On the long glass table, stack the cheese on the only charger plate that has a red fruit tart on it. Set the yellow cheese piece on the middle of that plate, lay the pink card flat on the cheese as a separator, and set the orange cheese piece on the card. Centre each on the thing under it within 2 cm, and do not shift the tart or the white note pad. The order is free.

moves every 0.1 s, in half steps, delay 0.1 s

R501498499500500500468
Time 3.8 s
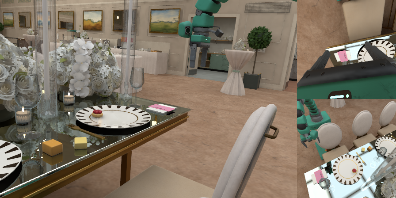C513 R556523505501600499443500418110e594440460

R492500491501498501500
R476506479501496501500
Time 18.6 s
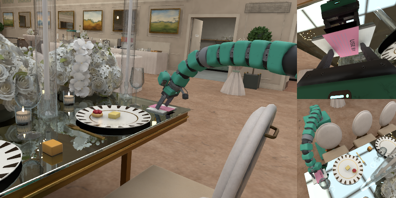C513 R525583551461588527443500418084e578505483

hold
hold
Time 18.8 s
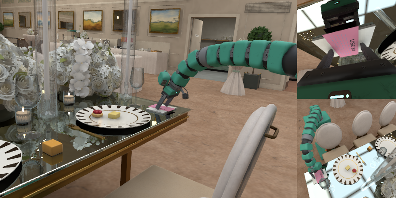C513 R525583551461588526443499418084e578505483

hold
R500498500500500500489
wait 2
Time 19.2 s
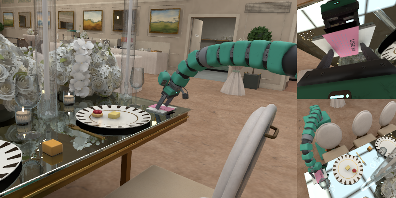C513 R525583552461588526443499418083e578505483

hold
hold
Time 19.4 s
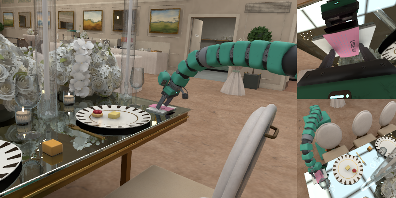C513 R525583552461588526443499418074e578505483

hold
R501496499500500500490
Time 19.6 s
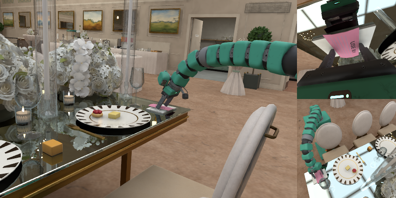C513 R525583552461588527443499418074e578505483

hold
hold
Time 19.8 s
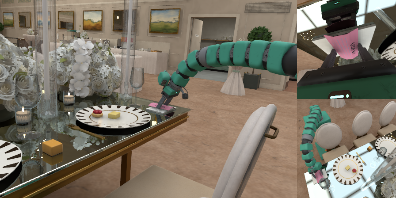C513 R525583551461588527443500418066e578505483

hold
hold
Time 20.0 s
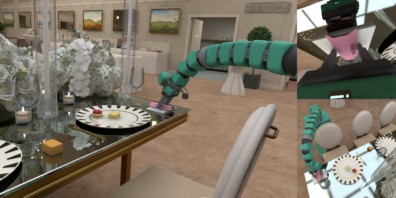C513 R525583551461588526443499418066e578505483

hold
R501478493
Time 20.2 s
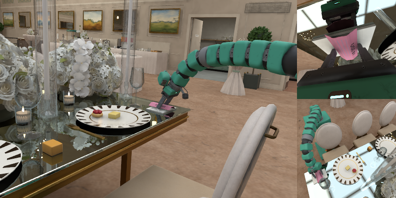C513 R525583551461588526443499418066e578505483

R497458483
R482442465500502500500
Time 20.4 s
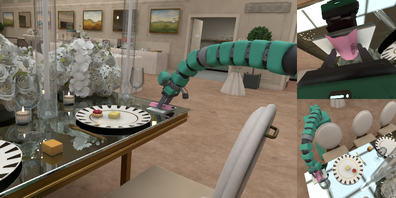C513 R525581550461588526443499418066e578501482

R463440449500506500500
R444450432499510499500
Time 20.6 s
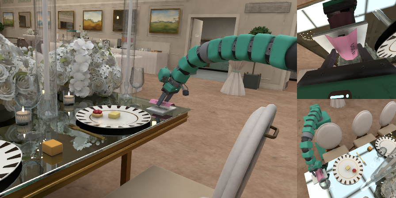C513 R524577548461588527442499418066e578498480

R435464426499512499500
R424476423500514500500
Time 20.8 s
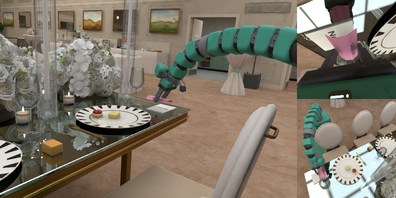C513 R517571539462588528439499421066e572490471

R422484428500518500500
R420490428500520500500e430510429
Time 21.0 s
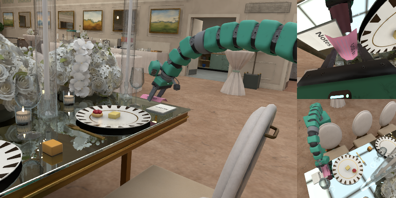C513 R509569531464588530435499424066e566489465

R421492429500520500500e430524423
R422496430500518500500
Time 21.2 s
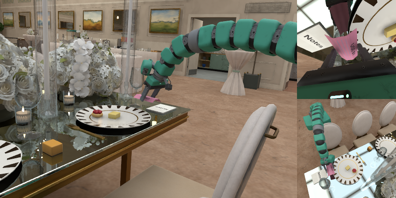C513 R500568524466588533429499430066e559491457

R420502430501518499500
R415500432503518500500
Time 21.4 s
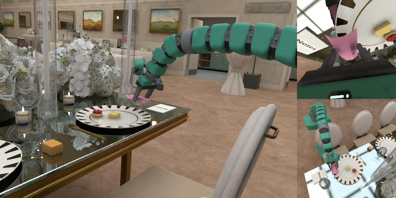C513 R492568517469589535425499434066e551495450

R418510432501516499500
R425518442501512501500
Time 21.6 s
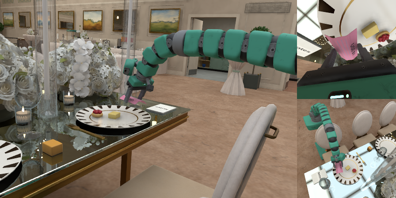C513 R483569509472588537420500439066e544502443

R434530450501506501500
R455536466
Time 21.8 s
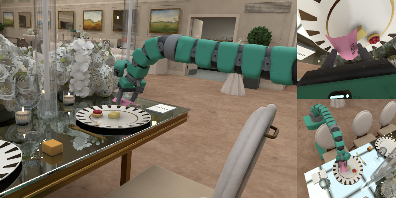C513 R475571504473588538418500443066e539510440

R468538482500500500500e482546501
R487530493e491518506
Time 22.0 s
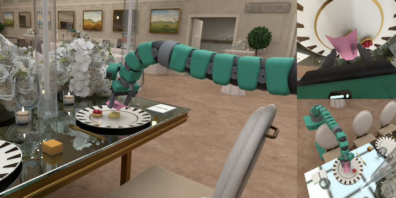C513 R471575500473588539418500443066e537516439

R494512500
R500500500e499486501
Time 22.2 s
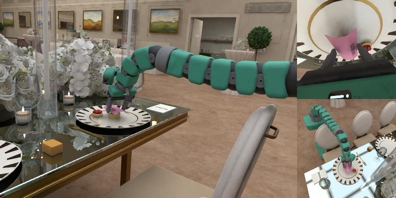C513 R470578500474589539418500443066e537517440

hold
R501494499
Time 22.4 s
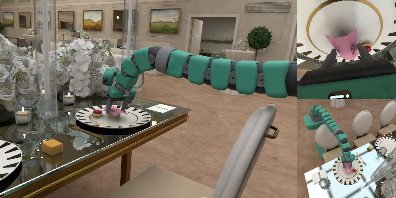C513 R469579500474588539418500443066e537515440

hold
R501498499500500500518
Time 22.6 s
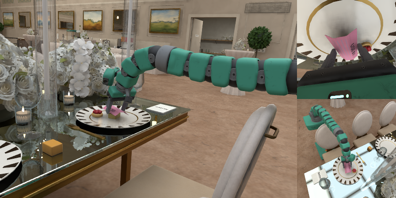C513 R469578500473588538418500443066e537515440

hold
hold
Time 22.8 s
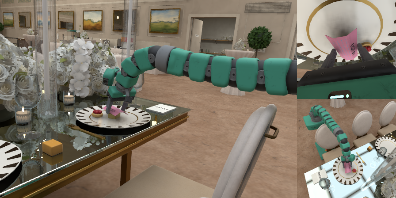C513 R469579500473588538418500443084e537515440

R501498501
R501494499
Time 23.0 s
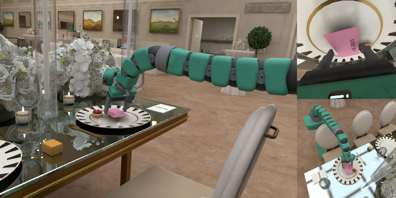C513 R469579500473588538418500443084e537515440

R503478492
R503460477
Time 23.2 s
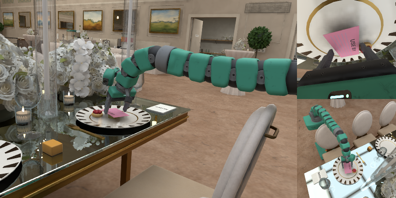C513 R470578500473588538418500443084e537513439

R500448452
R493444425500498500500
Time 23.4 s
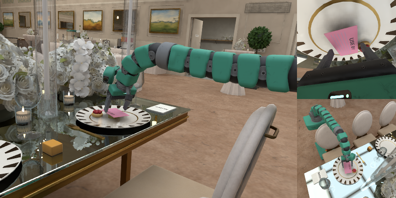C513 R470575498473588538418500443084e537510438

R486450407501492501500
R481462398504488501500
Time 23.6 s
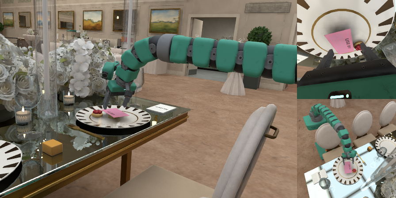C513 R468569488472588538419499442084e537497428

R476474394504484501500
R473480391503480500500
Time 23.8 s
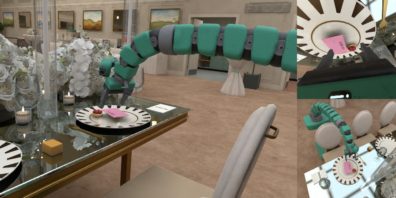C513 R466565477469587539422500438084e538491421

R472480392503478503500
R472488390503478503500
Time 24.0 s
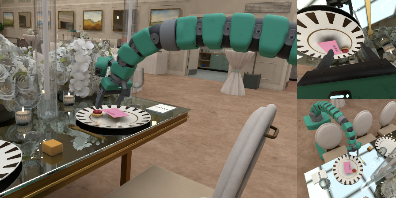C513 R463564466466586537427500432084e538487415

R471488391501476504500
R469490390501476504500
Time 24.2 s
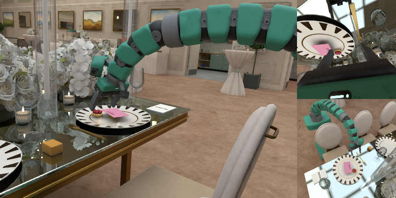C513 R460563455461585536433500426084e539483409

R469494392501476504500
R466496390501476504500
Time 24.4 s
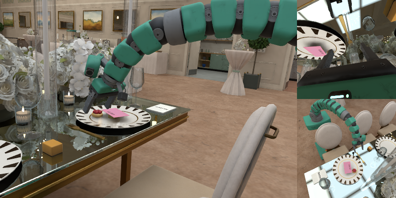C513 R457562443457584533439500421084e538482404

R466494395501478504500
R464496395501480504500
